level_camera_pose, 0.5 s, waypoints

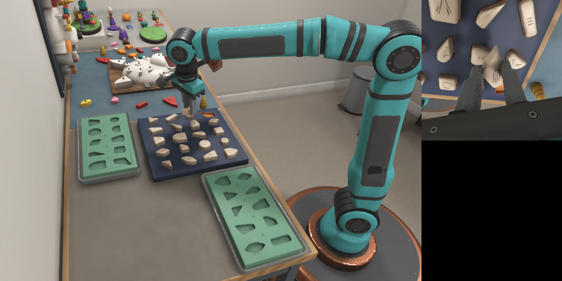R -35 582 871, 9 99 9, -67 0 74, 25. Base. Camera 673, 4 64 77, 100 -6 0
R491646468509599509433500574025 B500500500

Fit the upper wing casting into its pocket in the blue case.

R506649484514599500502500600000
